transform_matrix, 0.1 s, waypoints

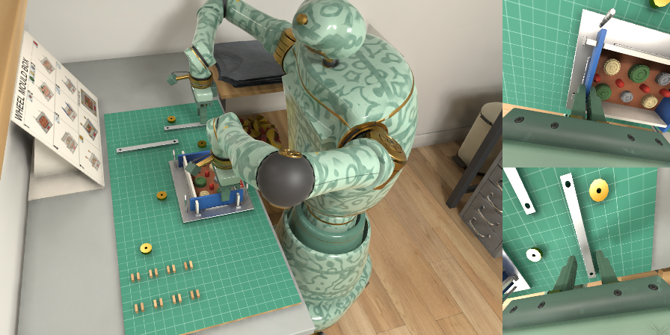R 389 -256 49, 0 0 -100, -2 -100 0, 34. L 405 89 59, 0 0 -100, 0 -100 0, 5. Base. Camera 598 775 867, -25 -67 -70, -95 29 6
right matrix: 1.000 -0.023 -0.002 0.389 -0.023 -1.000 0.000 -0.256 -0.002 0.000 -1.000 0.049; gripper: 0.034
left matrix: 1.000 -0.001 -0.004 0.405 -0.001 -1.000 0.001 0.089 -0.004 -0.001 -1.000 0.059; gripper: 0.005
base: 0.000 0.000 0.000

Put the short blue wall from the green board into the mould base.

left matrix: 1.000 -0.002 0.005 0.405 -0.002 -1.000 -0.004 0.089 0.005 0.004 -1.000 0.056; gripper: 0.000
